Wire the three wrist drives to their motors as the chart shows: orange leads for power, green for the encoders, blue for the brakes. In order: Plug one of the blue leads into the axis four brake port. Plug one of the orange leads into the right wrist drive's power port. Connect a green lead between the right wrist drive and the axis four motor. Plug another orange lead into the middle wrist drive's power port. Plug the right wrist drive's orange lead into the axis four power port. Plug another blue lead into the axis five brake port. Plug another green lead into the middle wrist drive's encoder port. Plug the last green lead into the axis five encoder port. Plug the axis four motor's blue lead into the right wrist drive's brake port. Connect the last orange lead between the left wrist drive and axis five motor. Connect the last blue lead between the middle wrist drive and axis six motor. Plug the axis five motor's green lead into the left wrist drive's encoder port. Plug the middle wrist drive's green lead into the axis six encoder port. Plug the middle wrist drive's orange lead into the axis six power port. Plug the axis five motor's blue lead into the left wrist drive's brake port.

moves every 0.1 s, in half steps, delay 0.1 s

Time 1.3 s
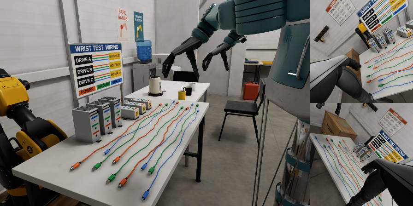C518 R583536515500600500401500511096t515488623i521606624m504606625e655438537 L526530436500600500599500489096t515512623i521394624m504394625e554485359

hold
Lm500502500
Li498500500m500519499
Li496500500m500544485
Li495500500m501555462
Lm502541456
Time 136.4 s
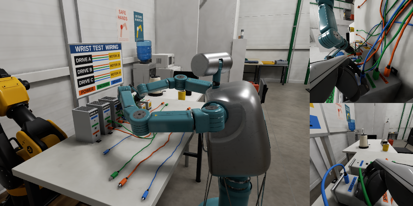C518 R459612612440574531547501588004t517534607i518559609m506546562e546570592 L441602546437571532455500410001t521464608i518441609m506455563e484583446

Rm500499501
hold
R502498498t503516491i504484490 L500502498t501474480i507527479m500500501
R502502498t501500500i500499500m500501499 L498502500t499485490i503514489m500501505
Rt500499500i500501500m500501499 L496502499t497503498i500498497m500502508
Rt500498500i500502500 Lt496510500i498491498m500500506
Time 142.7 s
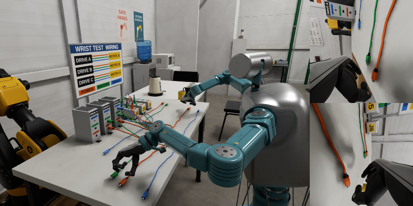C518 R566621625538571560416500553014t517526606i517568608m506543574e635564605 L466621406468571437589500454015t517474606i517432607m506457574e547584368

hold
hold
hold
R500504500 L500504500
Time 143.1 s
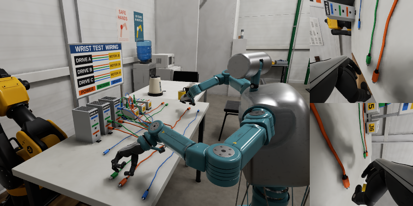C518 R566621626538571559416500554014t517526606i517568608m506543574e635564605 L466621407468571437589500454015t517474606i517432607m506457574e547584368

R510516494500502500500 L504518499
R517532489500504500500 L507534495500498500500
R514544491e497530503 L507544497
R507548495500502498500e491530502 L502544498
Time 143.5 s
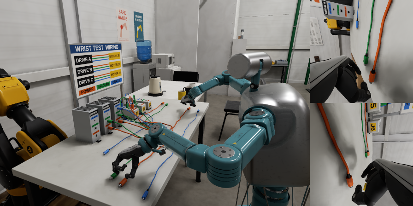C518 R568625624539571559416500555014t517526606i517568608m506543574e635567606 L467625406468571437589500455015t517474606i517432607m506457574e548585368

R502536498e495524503 L500532500
R500520500e496510501 L500520500
R500508500
hold
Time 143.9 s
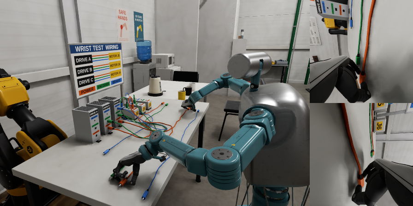C518 R568632624540570559417501555014t517526606i517568608m506543574e634570606 L467632406468571437589500455015t517474606i517432607m506457574e548586368

L500500500
hold
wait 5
R498500502 L498500500
hold
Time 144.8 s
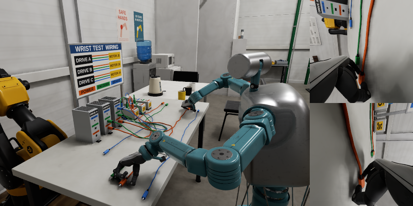C518 R568632624540570559417500555014t517526606i517568608m506543574e634570606 L467632406468571437589500455015t517474606i517432607m506457574e547586368

hold
hold
R500500498t500503500i500497500 Lt500498500i500502501
R498498498t500505500i500495500 Lt500496500i500504501
Ri501495500 Li501505500
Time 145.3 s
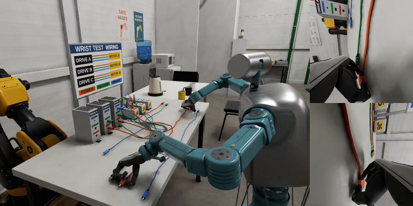C518 R568632624540571559417501555011t517528607i517565608m506543574e633570606 L466632406468571437589500455012t517473606i517433608m506457574e547586368

Rt500503500i501495500 Lt501497500i501505500
Rt500502500i501495500 Li501505500
Rt500502500i500495500 Lt500498500i500505500
Rt500500499i500497498 Lt500498500i500505500
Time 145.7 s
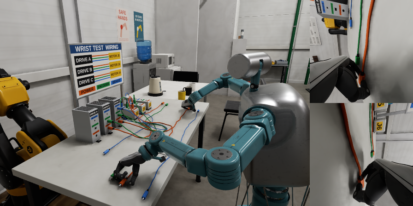C518 R568631624540571559417500555006t517531607i518560609m506543574e633570606 L466632406468571437589500455007t518470607i518439608m506457574e547586368

Rt501508495i502491494m500500497 Lt500499498i500503498
Rt502515492i503486491 Lt501491495i502509494m500500497
Rt502517491i503485490m500500497 Lt501485492i503514490
Rt502518491i503482490m500500497 Lt502483492i504516490m500500497
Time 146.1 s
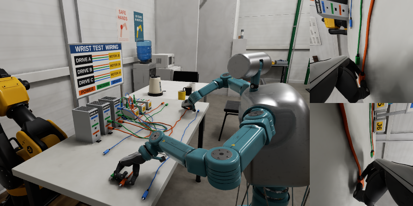C518 R568631624540570559417500555004t518532606i519560608m506543571e633570606 L466631406468571437589500455005t518469606i519440608m506457572e547586368

R500498500m500500497 L500498502t502482491i503518489m500500497
R500482500500500502500i503482489m500500497 L500482502m500500497
R500462500497502505500t502518490i503482488m500500497 L502462500500504500500m500500497
R501444496489504512500 L506442501500514500500m500500497
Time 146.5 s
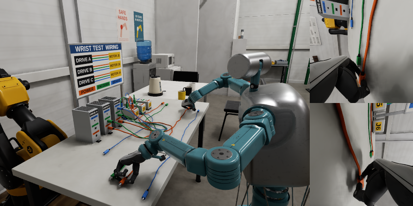C518 R568626624538573557417499556004t518532607i518560609m506543567e635569606 L467626406467571438588500453005t519468607i518440608m506457568e548585368

R500440492483506519500m500500497 L511436505500524500500
R499440487478508524500 L512434511500530498500t501482489m500500497
R497444485478508526500 L508440518500532498500
R496446483478508526500m500501498e529484500 L501440523500534498500
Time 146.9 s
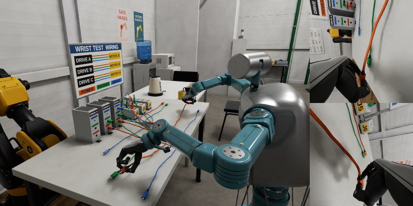C518 R567616621529584545420495560004t518532607i519560609m506543565e642567607 L468615409457571445578499437005t519468607i518440608m506457565e552581363

R496448481478508524500 L501442523500534498500m500499498
R496446481478508524500 L519442517502532498500
R496448481478508524500 L538448506502530498500
R498454483483508521500 L546460496500522498500
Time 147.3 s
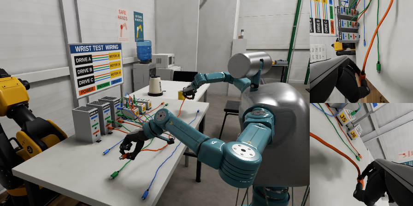C518 R566605616515594530425491566005t518532607i519560609m506544563e647564607 L471603413446572457561499421005t520468607i518440608m506456563e557578360

R499464485489506514500 L541474491500512498500
R498482491492502506500 L526490494
R498494498
L500500500500500500500
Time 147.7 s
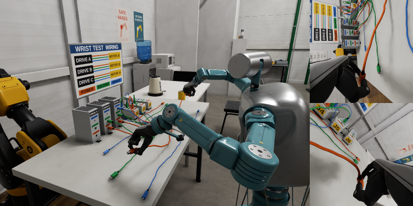C518 R565601614510597524427490568005t518532607i519560609m506544563e649564607 L477600412444573460557499418005t520468607i518440608m506456563e562577357

hold
hold
Lt499482489m500499499
B504500500
B515500500
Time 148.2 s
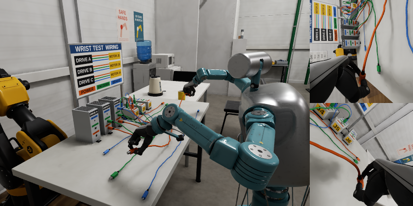C518 R565601614510597524427490568005t518532607i519560609m506544563e648564607 L477600412444572460557499418006t519468607i518440608m506455563e562577357

B529500501
B543500501
B552499501
B557499501
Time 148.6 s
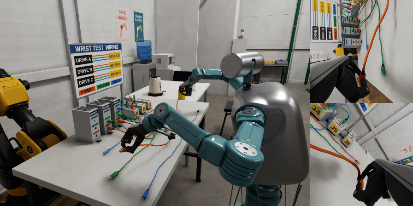C518 R552601620510597524427490568005t518532607i519560609m506544563e633564614 L464600417444572460557499418006t519468607i518440608m506455562e546577364

B557499501
B552500501
B543500501
B530500501
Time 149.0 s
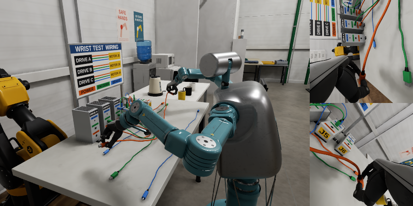C518 R529601630510597524427491568005t518532607i519560609m506544563e611564623 L442600427444573460557498418006t519468607i518440608m506455562e526577373

B515500500
hold
hold
hold
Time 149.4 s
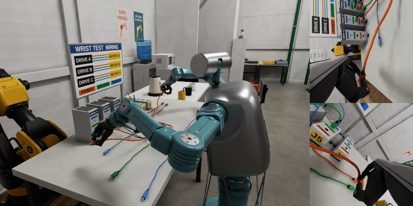C518 R524601632510597524427490568005t518532607i519560609m506544563e608564625 L437600429444572460557499418006t519468607i518440608m506455562e522577375

hold
hold
hold
R491494484495502505500 L494500517500504500500
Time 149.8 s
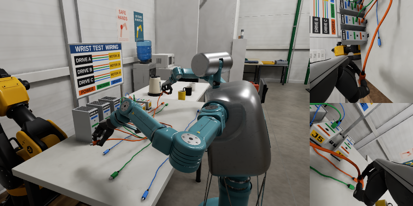C518 R524601632510597524427490567005t518532607i519560609m506544563e608564625 L437600429444572460557499418006t519468607i518440608m506455562e523577375

R481486465492504510500 L489500539500510500500
R471480446486506517500 L488500561500520498500
R467478435478508524500 L494500574500528498500
R466476431475508527500 L505500577500532498500
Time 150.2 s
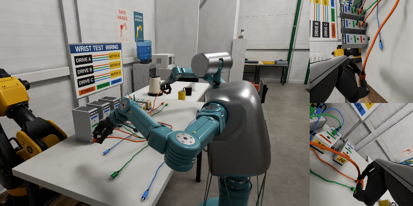C518 R520598623501599517430489571005t518532607i519560609m506544563e604562624 L435600438441573466549498413006t519468607i518440608m506455562e516578379

R464476432475508527500 L519502572502534498500
R461478434476508525500e479486495 L526504565502534498500
R460480434476508525500e475486494 L529508564502534498500
R457484435477508528500e473490494 L527514563500532498500
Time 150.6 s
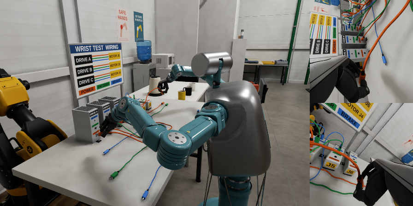C518 R511593609483599500437489577005t518532607i519560609m506544563e599560623 L439600454435574481526498404006t518468607i518440608m506455562e513578381

R452490438477508528500e468498495 L521518562500532498500
R449496444475510527500e464500494 L513520562500534498500
R446500449475510527500e464502494 L504520562500534498500
R445506463475508527500 L494522564502532498500
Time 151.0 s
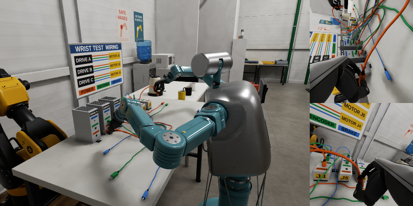C518 R500591596464592485444491582005t518532607i519560609m506544563e592559622 L442604467433575497503498400006t518468607i518440608m506455562e508580386

R445516480477508528500 L486526564502532498500
R447520500477508528500 L476524562500534498500
R453526518475508527500 L471524557500534498500
R462534543475508527500 L462526553500532498500
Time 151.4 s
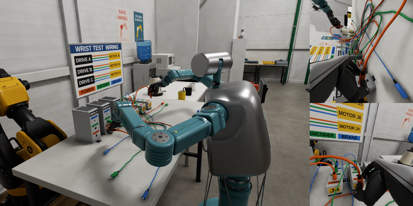C518 R488594592446580474450495587005t518532607i519560609m506544563e589565622 L439609481436576513479499402006t518468607i518440609m506455562e500584395

R472540559478510526500 L452528549500530498500e459514563
R486536561485508521500 L454524541500522500500
R497528551491504512500 L464518531502514500500
R502514529 L480512516
